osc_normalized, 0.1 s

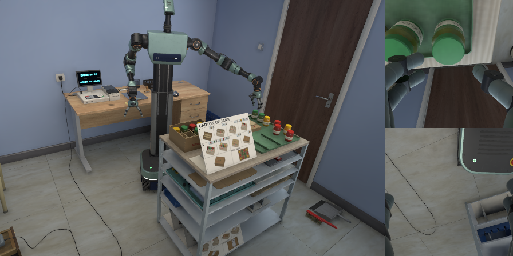R 98 -277 802, 0 1 -100, -9 100 1, 126, tips 0 -75 146, 12 74 147, -12 74 147. L 338 773 985, -4 20 -98, -97 -23 0, 56, tips 0 37 145, 12 -36 146, -12 -36 147. Base. Camera 2214 -298 1751, -86 24 -45, 22 97 9

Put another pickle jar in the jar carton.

[0.002, -0.001, -0.001, 0.000, 0.000, 0.000, -1.00, 0.000, 0.000, 0.000, 0.000, 0.000, 0.000, 0.000, 0.000, 0.000, 0.001, 0.000, -0.004, 0.000, 0.000, 0.000, 0.10, 0.000, 0.000, 0.000, 0.000, 0.000, 0.000, 0.000, 0.000, 0.000, 0.000, 0.000, 0.000]
